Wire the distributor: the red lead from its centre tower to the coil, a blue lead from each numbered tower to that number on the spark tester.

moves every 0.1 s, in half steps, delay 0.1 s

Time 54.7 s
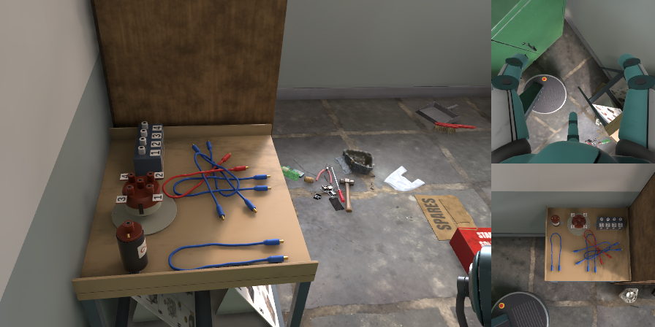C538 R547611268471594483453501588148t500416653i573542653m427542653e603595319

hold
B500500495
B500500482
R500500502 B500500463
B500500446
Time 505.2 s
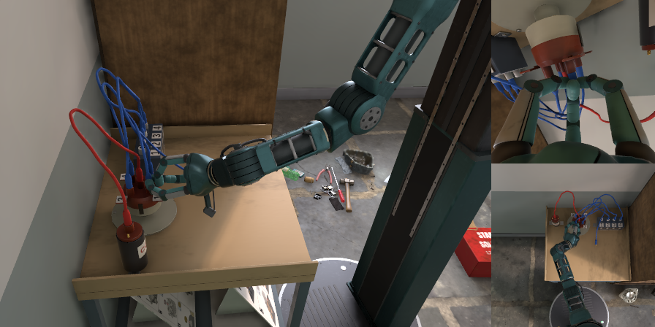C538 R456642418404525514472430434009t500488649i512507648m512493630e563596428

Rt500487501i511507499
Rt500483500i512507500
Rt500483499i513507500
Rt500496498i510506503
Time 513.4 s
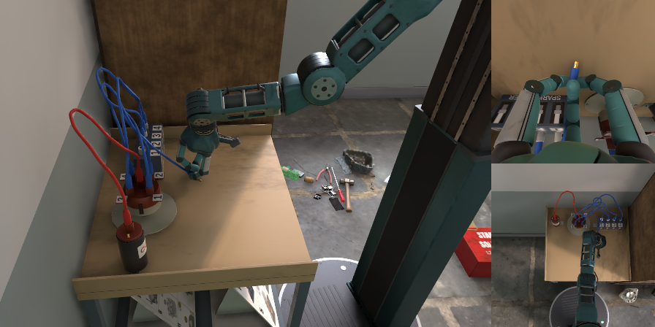C538 R472666454473596496466487407011t500486652i511507649m512493630e544588442

Rt500525486
hold
hold
hold
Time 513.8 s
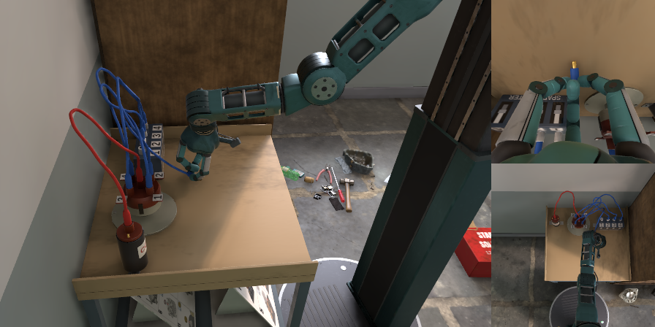C538 R472666454473596496466487407009t500491651i515508650m512493630e544588442

hold
R498494502500502500500
R496486501500506502500
R492474501497514504500
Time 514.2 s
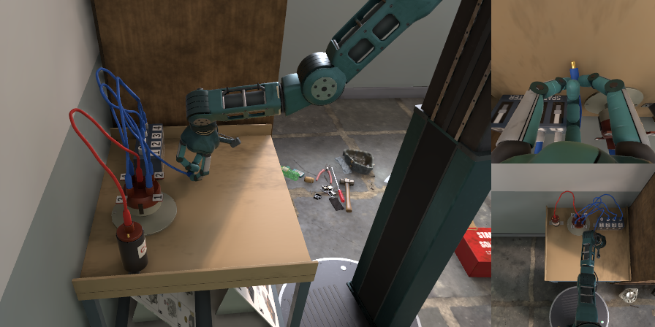C538 R472666454473596496465487407009t500492651i515509650m512493630e544588442

R492462501497522506500
R488446502497530508500
R483438504496536512500
R479432505496538514500
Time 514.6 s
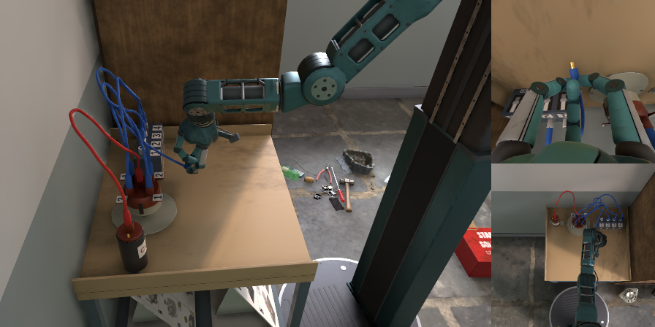C538 R470658455469595499453484413009t500493651i516509650m512493630e544588442

R477434505498538518500
R471438504501536524500
R469444504502532531500
R465452503505528537500
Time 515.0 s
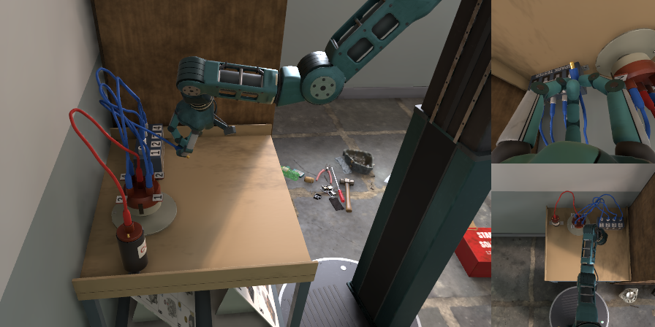C538 R465645456458590507434475429009t500493651i516509650m512493630e544588442

R465462503509524540500
R478478501506514527500
hold
hold
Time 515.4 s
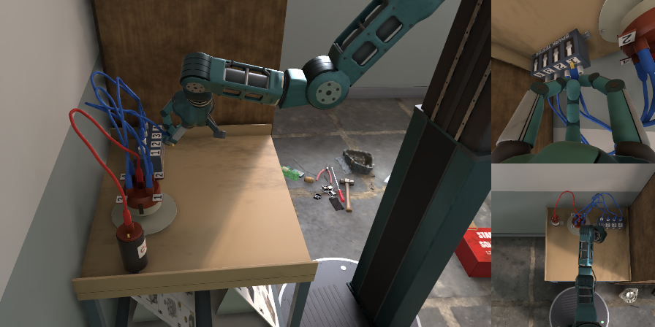C538 R458637457440577519431462439009t500493651i516509650m512493630e546589440

hold
R496500501501500504500
R494500501503500508500
R490498501502500516500
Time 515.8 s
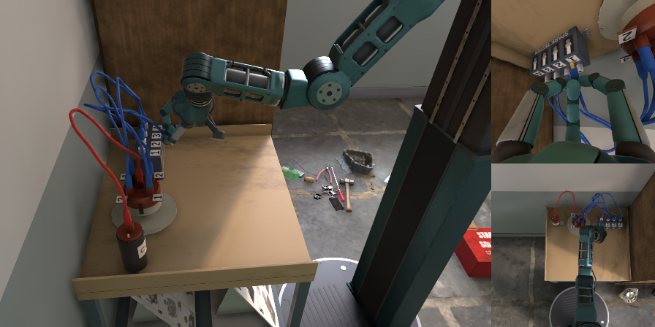C538 R458636457438576520432461439009t500493651i516509650m512493630e547590440

R484498500503500523500
R478498501502500531500
R471498502503498539500
R469500506503498541500
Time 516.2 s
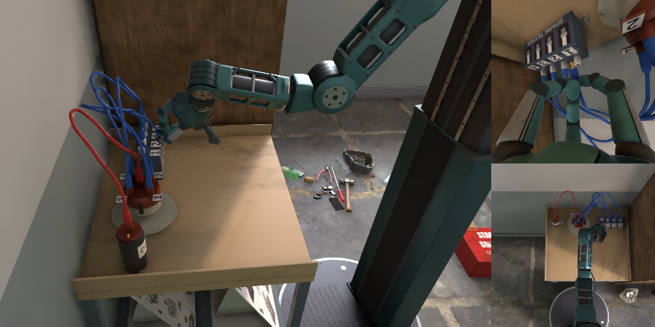C538 R454636457428566521438452438009t500493651i516509650m512493630e550592440

R467500504501498538500
R469504504500498532500
R473508504499496524500
R477510503498498516500
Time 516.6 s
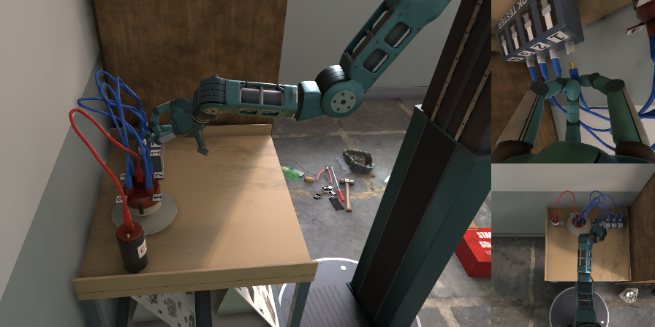C538 R447635458413544520454438437009t500493651i516509650m512493630e555594441

R483508504
R488506502499500504500
R494506501
hold
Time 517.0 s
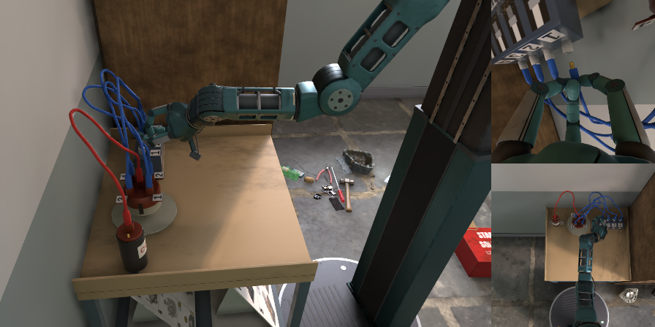C538 R443637459409538519459434437009t500493651i516509650m512493630e553594441

R500500500
hold
hold
R500506500
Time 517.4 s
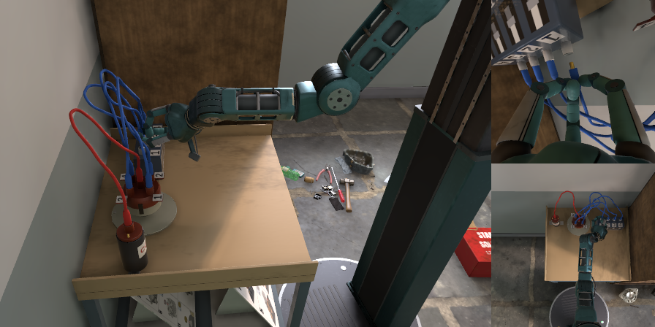C538 R443637459409538519459434437009t500494651i516509650m512493630e553593441

R498510502498500500500
R498516502
R500518502498500500500
R502518500
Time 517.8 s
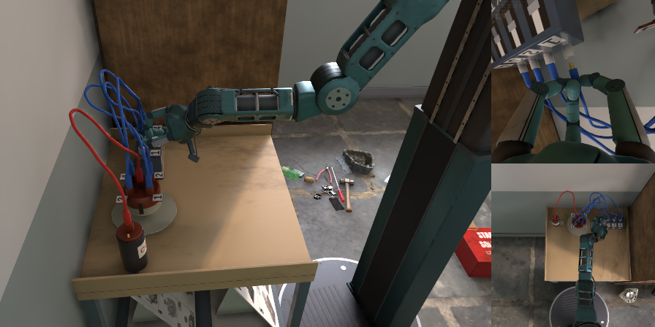C538 R442639459409538519459434437009t500494650i516509650m512493630e552593441

R500510500
R500506500
hold
hold
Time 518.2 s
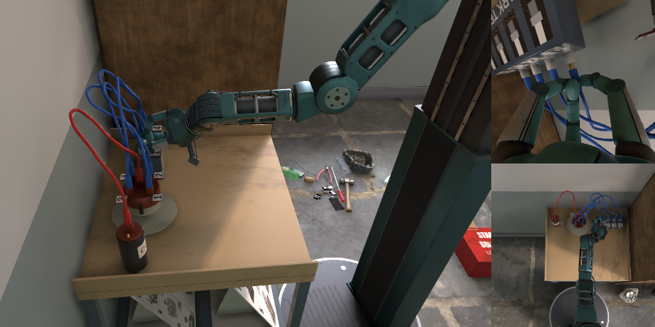C538 R442641459409538519459433438009t500495650i517510651m512493630e551593441

R502504502
R502506502
R503508505
hold
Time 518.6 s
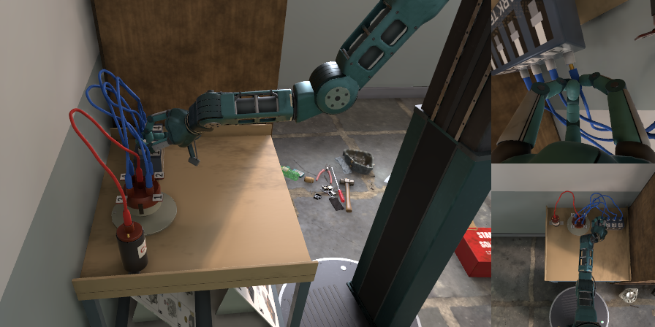C538 R442641459409538519459433438009t500495650i517510651m512493630e552593441

R503510505
R501512504
R501512504500502498500
R503514505
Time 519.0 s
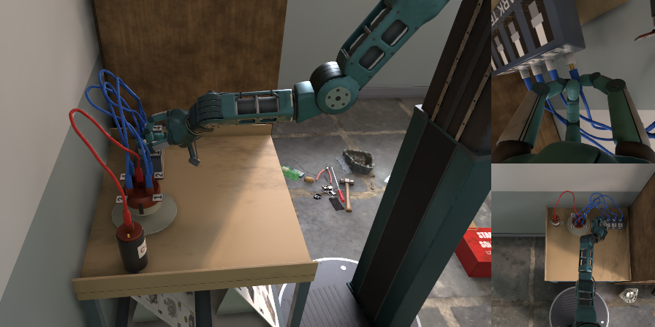C538 R443642459409537518460433438008t500496649i517510651m512493630e552593442

hold
hold
hold
Rt500492498
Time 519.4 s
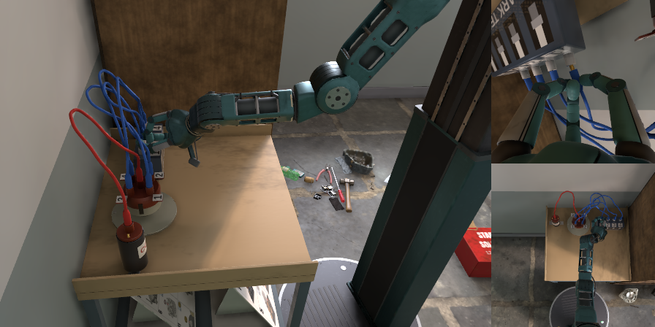C538 R443642459409537519460432438008t500496649i517510651m512493630e552593441

R503514506t500485501
Rt500482501
R502510502t500493498
R505510507t500507494
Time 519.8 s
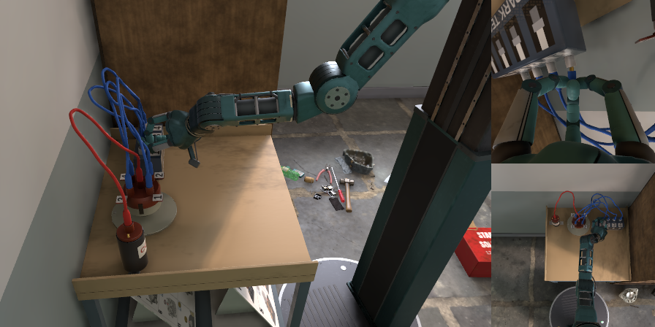C538 R442643459409537518460433438011t500482650i509505647m512493630e551593441

R508510513t500518492
Rt500530486
Rt500530485
Rt500531482
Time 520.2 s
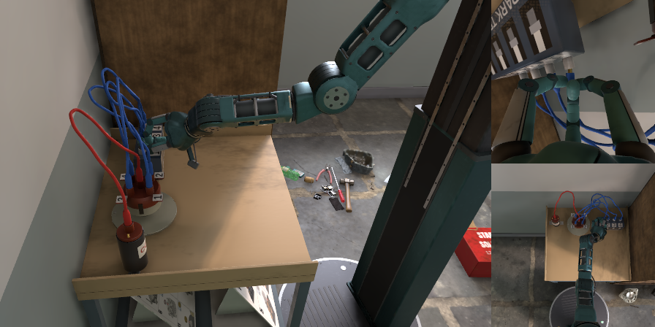C538 R442643459409537519460433438010t500484649i509505647m512493630e551592441

Rt500531480
R506506501t500530479
Rt500529479
hold
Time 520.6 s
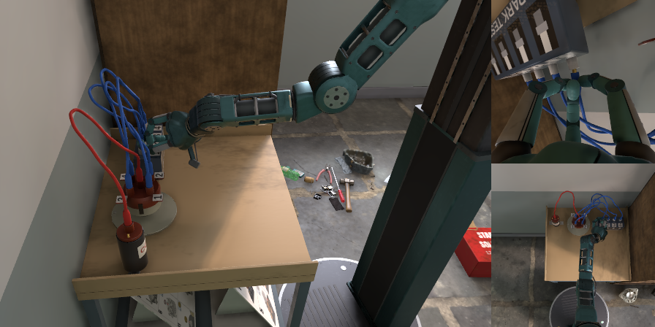C538 R443644460409537519459433438008t500495648i516509650m512493630e551592442

hold
hold
hold
R500506500t500487503
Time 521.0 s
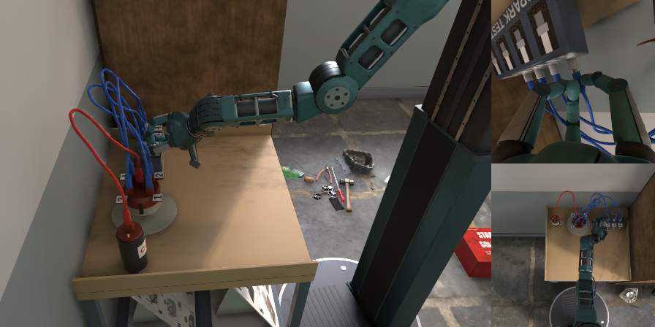C538 R443644460409538519459433438007t500500647i519511650m512493629e551593442

Rt500483502m500500501
R502508498t500478501
R502508500t500487498
R505508507t500501495
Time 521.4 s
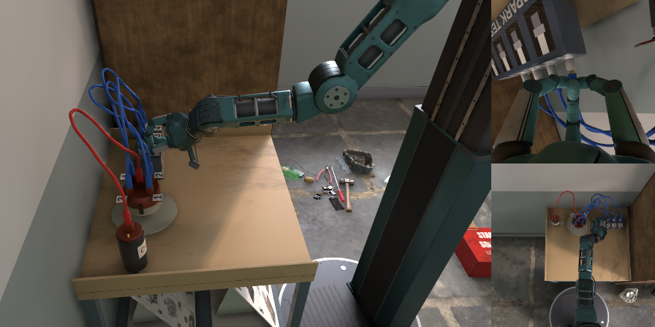C538 R442644459409537519460433438011t500483649i510506648m512493630e551592441

Rt500513498
R510508514t500514501
Rt500524497
R505512511t500530490
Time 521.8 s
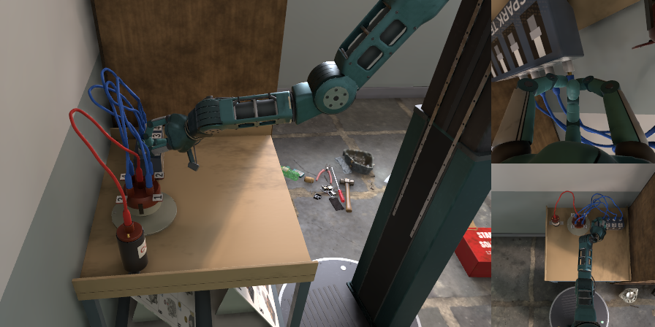C538 R442644458409537519460433438010t500482649i508505647m512493630e551592441

Rt500536481
R497512506t500536476
Rt500527482
R494504497t500506492
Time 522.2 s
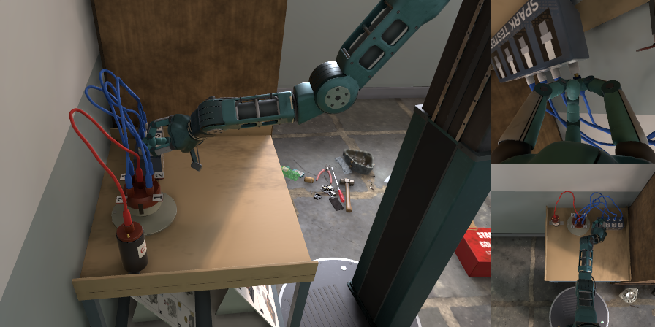C538 R444646460410538520458433438000t500499649i508504646m512493630e551592441

R497504495t500496500
R497506495t500493501
hold
hold
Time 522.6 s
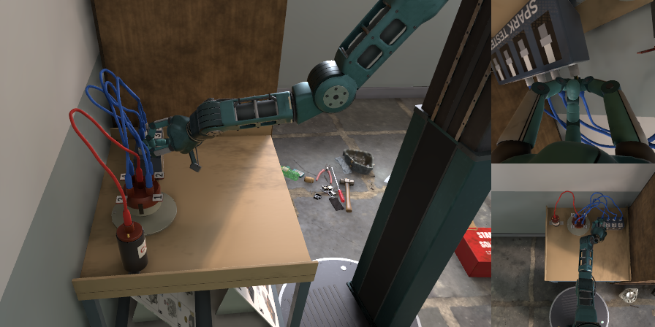C538 R443647459410538519459433438001t500494650i506503644m512493630e550592441

hold
Rt500501499
R500500502
hold
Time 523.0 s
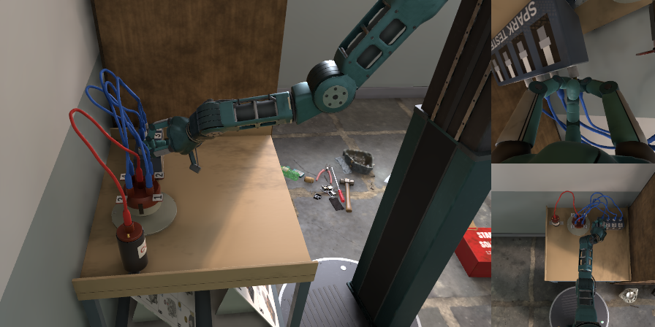C538 R443647459410538519459433438002t500490651i503502644m512493630e550592441

hold
R500500502
hold
R504498501
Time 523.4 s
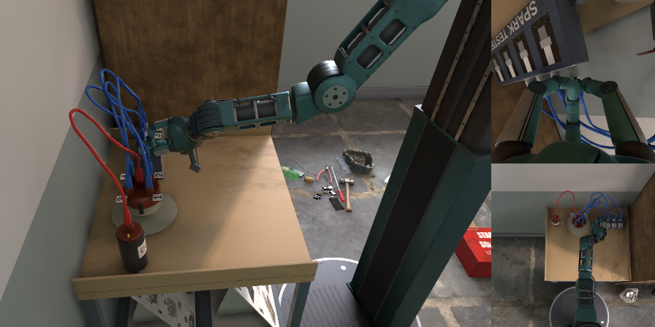C538 R443647459410538519459433438002t500489650i503502644m512493630e550592441

R508492497
R509484493506498499500
R507476491515498496500
R504468488525496495500
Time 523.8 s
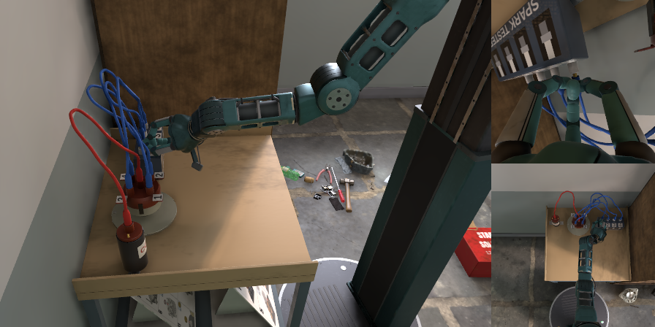C538 R445645459410538520459435436002t500489650i503502644m512493630e552593441

R500462488531496494500
R497468490529496494500
R495474493523498497500
R498486498512498498500
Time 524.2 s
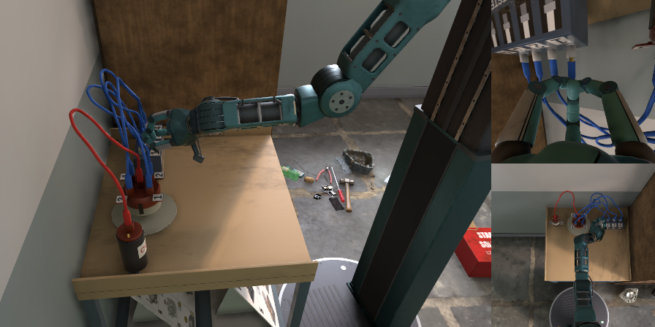C538 R445638457411538525458451424002t500489650i503502644m512493630e553593438

hold
hold
R500502500
hold
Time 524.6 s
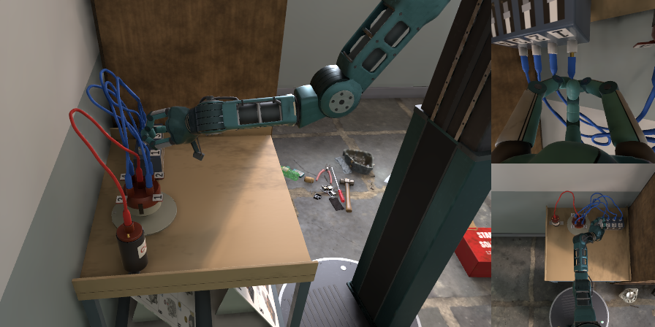C538 R444637457411537525458454422002t500489650i503502644m512493630e552593438

hold
R500500500t500493499i506503508
Ri516509509
hold
Rt500499499
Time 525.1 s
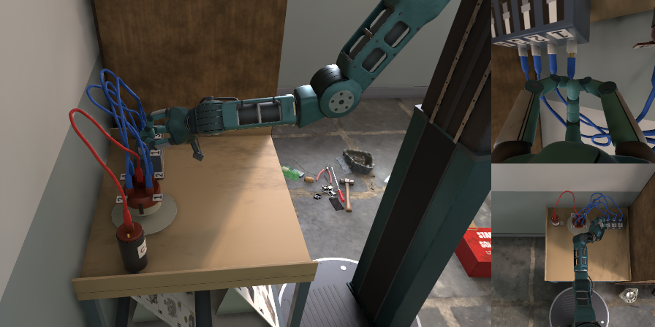C538 R444637457411537525458454422009t500485650i508504649m512493630e552593438

hold
hold
Rt500499501
Rt500497502
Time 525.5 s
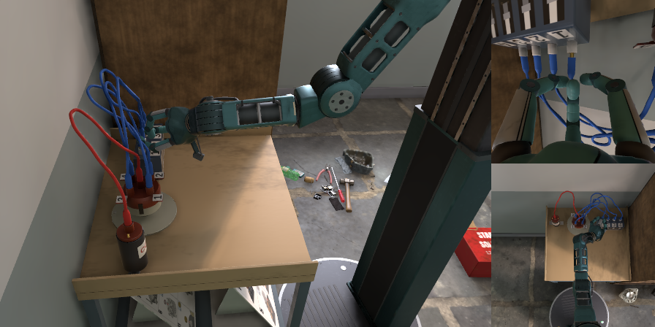C538 R444637457411537525458454422018t500484649i519511653m512493630e552593438

Rt500496503
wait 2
R494502503t500498501
R485502508
R480502511
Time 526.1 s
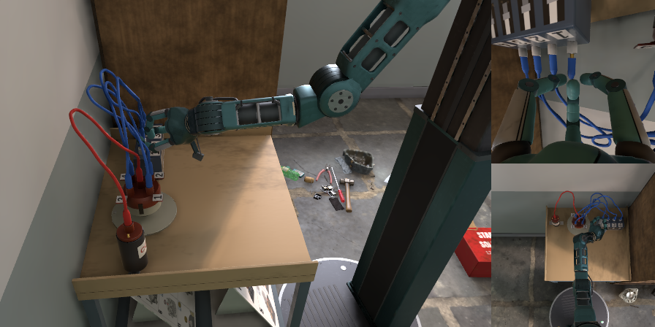C538 R444637457411537525458454422021t500479652i519511653m512493630e552593438

R483502510
R489502505
hold
R500498500
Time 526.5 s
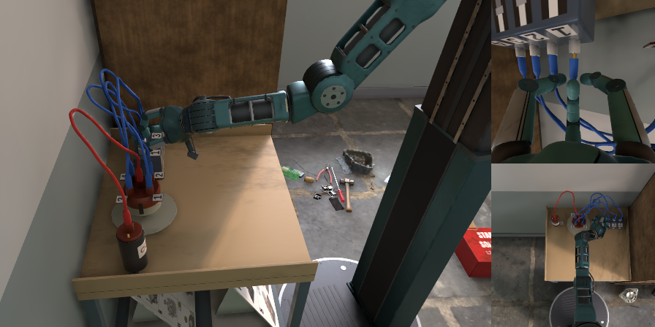C538 R440638459411537525458454422022t500478653i519511653m512493630e548590438

hold
Rt500510500i492495500
Rt500514500i476486488
Rt500512500
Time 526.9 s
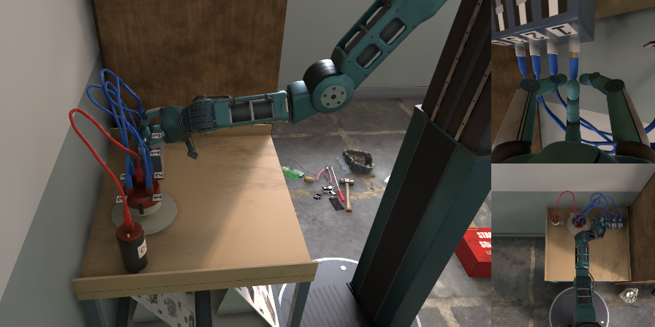C538 R441637459411537525458454422016t500483653i515509653m512493630e548590438

Rt500509499i478487484
Rt500512497i482490485
Rt500516494i487493490
Rt500519491i489494492
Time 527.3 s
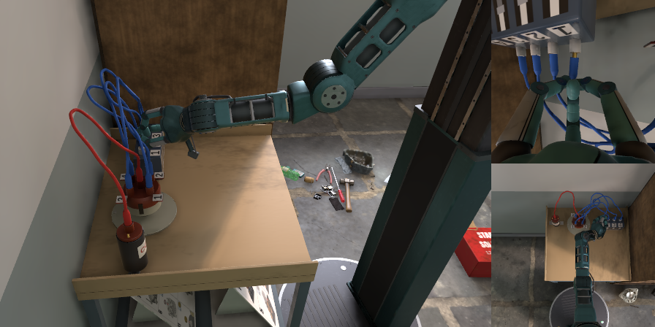C538 R441637459411537525458454422004t500488655i505503648m512493630e548590438

Rt500521487
Rt500524482i490494492
Rt500523483i490494493
Rt500524481
Rt500527479
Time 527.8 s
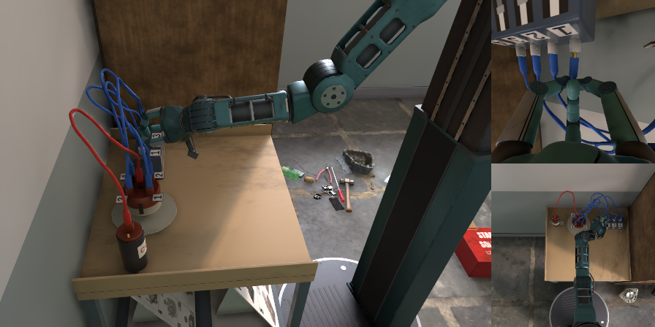C538 R441637459411537525458454422004t500488654i505503647m512493630e548590438

Rt500529477
Rt500532475
Rt500534475
Rt500536474
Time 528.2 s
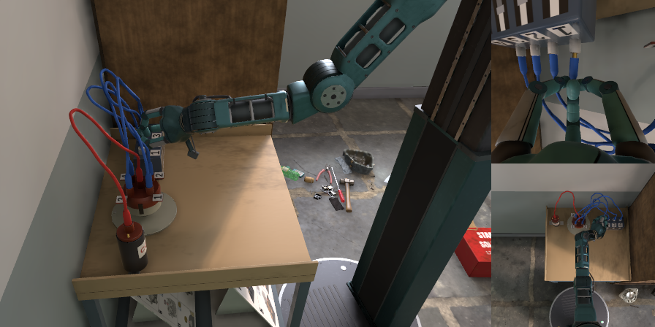C538 R441637459411537525458454422005t500488653i505503646m512493630e548590438

Rt500538473
Rt500538474
Rt500538474
Rt500537476
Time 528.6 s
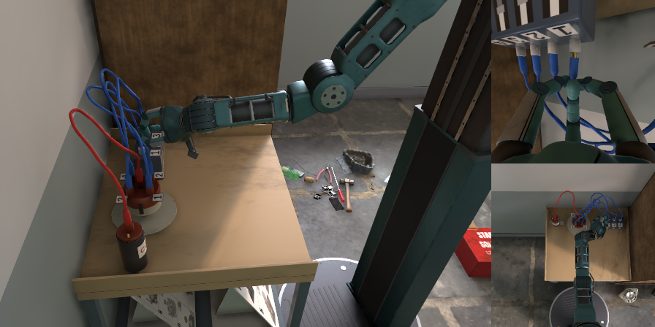C538 R441637459411537525458454422004t500488655i505503647m512493630e548590438

Rt500535477
Rt500532478
Rt500529479
Rt500526480
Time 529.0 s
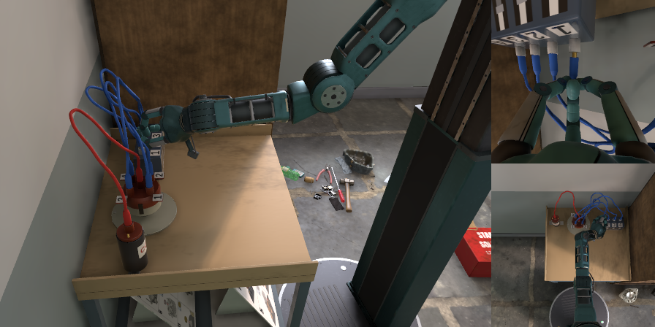C538 R441637459411537525458454422004t500490656i506503648m512493630e548590438

R500502498t500523481
R501504496t500522482
R501504494t500522482
R501506492t500523481
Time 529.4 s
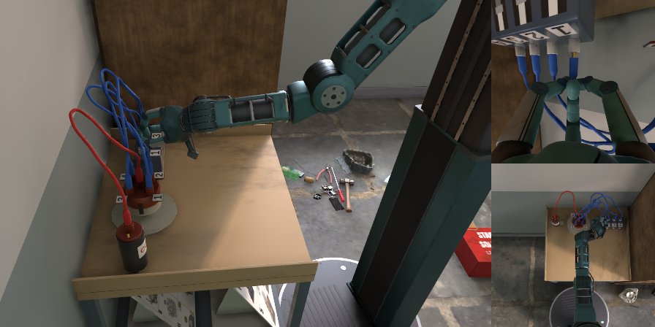C538 R441637458411537525458454422004t500490653i506504647m512493630e548590438

R503506492t500524480
R501508494t500525480
R501510496t500527480
Rt500528480
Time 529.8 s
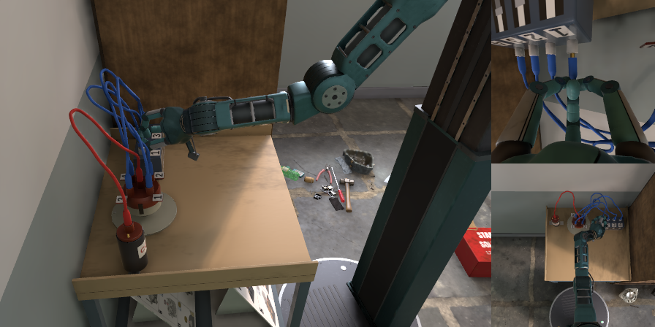C538 R441637458411537526458454422005t500490653i507504645m512493630e548590438

R500512498t500529480
R500514498t500529480
Rt500529481
R501516496t500527482
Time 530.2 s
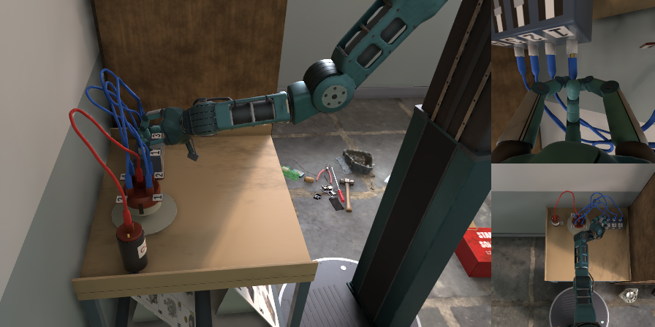C538 R441638458410536526459454422004t500490654i506504646m512493630e548590438

R501518496t500526484
Rt500523485
R502518498t500521486
Rt500518488
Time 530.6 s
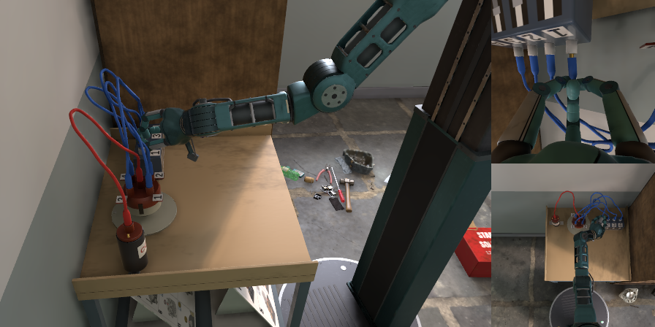C538 R441638457410536526459454421004t500490655i506504647m512493630e547590437

Rt500517488
Rt500516488
Rt500516488
Rt500516487
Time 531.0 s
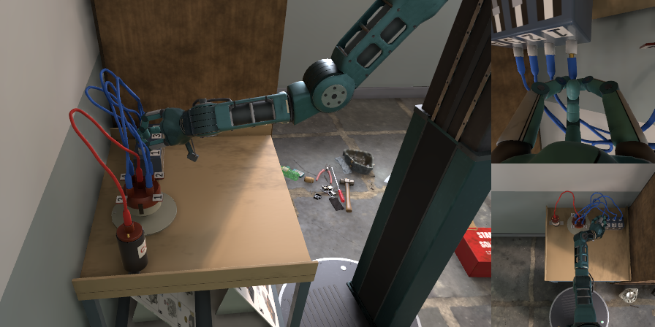C538 R441638457410536526459454421004t500490654i506504646m512493630e547590437

R504518499t500517487
R504520501
R506522501t500518487
Rt500519487
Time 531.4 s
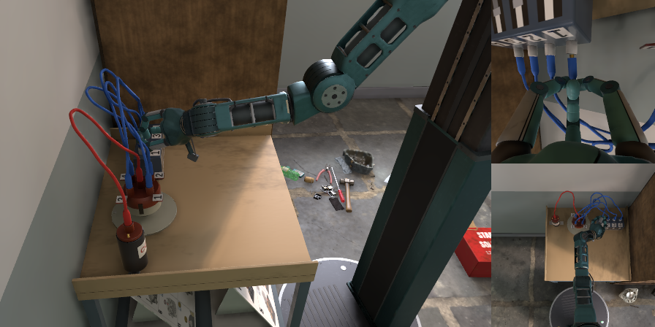C538 R441638457410536526459454421004t500490653i506504645m512493630e547590437

R504524499t500520487
R504524499
R504526499
Rt500519487
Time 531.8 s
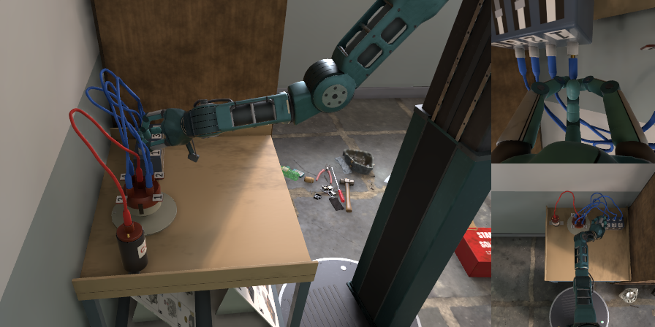C538 R441638458410535526459453421004t500490654i506504645m512493630e548590438

R505528497t500519488
R501522496t500518488
R501524496
Rt500517489
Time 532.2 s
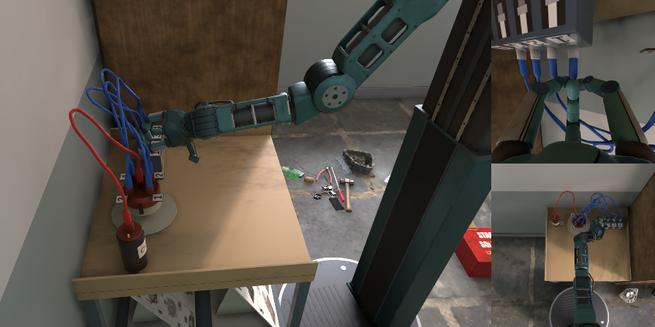C538 R442639458410536526459454422004t500490654i506504645m512493630e548590438

R501526496t500516489
hold
Rt500515490
Rt500514490
hold
Rt500513491
R500522498t500511493
R502514498
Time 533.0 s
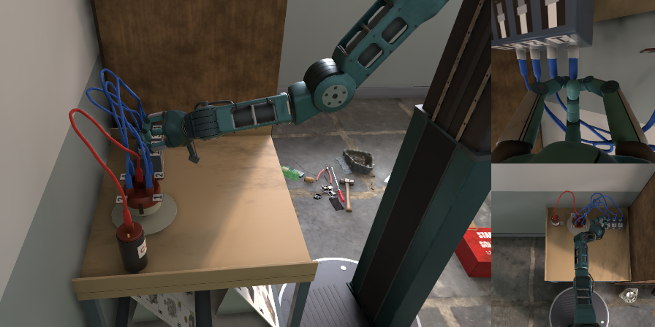C538 R442639458410535526459454421004t500490654i506504645m512493630e547590438

R500506498t500510493
R500498498t500509493
R500494498t500508494
R500494500t500510493
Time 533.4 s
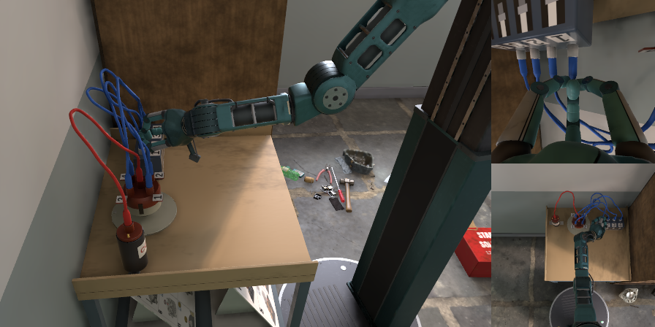C538 R442639458411537525458454421004t500489653i506503647m512493630e549591438

R500496502t500512493
Rt500514492
Rt500515491
Rt500517490
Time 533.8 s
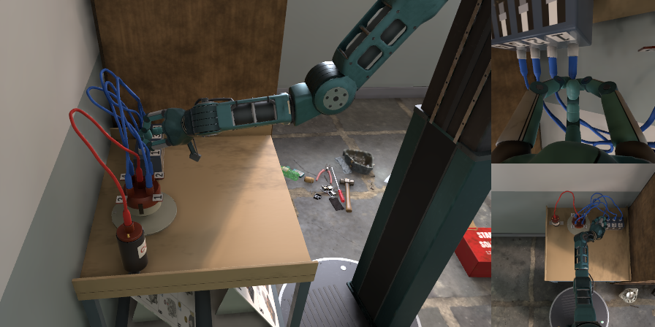C538 R442638458411538525458454422003t500490652i506503648m512493630e549591438

Rt500518489
R498494500t500520488
Rt500521488
Rt500521487
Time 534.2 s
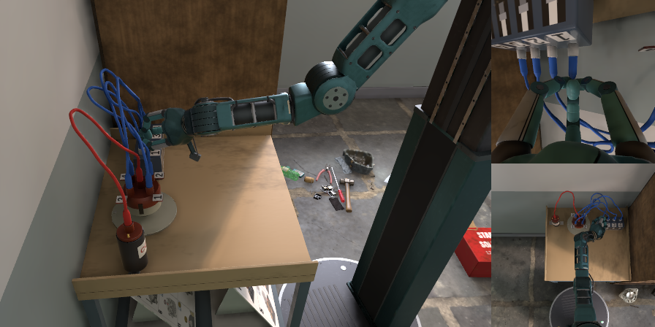C538 R442638458411538525458454422003t500490652i506503648m512493630e549591438

Rt500522487
hold
Rt500510492i505503504
Rt500484499i515509504
